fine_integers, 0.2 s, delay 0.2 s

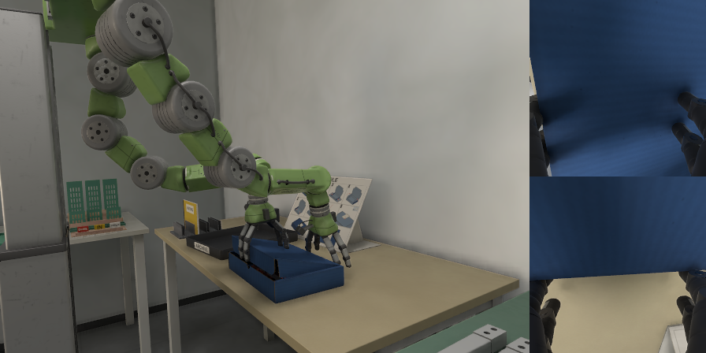R 633 -53 51, 23 12 -97, -2 99 12, 126, tips 18 -73 147, 18 72 147, -18 74 146, -18 -74 147. L 457 31 84, 8 0 -100, 100 0 8, 118, tips 18 69 145, 18 -65 147, -18 -66 147, -18 69 145. Base. Camera -34 -911 388, 47 88 -7, 88 -47 -4
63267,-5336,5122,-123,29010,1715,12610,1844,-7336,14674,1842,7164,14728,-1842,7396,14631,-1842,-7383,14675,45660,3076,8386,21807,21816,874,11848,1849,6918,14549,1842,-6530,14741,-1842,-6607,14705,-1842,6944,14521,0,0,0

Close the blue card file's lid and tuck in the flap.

62811,-5225,4812,-366,29123,1803,12610,1882,-7269,14674,1842,8081,14382,-1842,7345,14643,-1842,-7367,14653,45410,3139,6325,22325,22397,-272,10657,1844,6191,14857,1842,-6001,14790,-1842,-5907,14805,-1842,6244,14821,7,1,-3
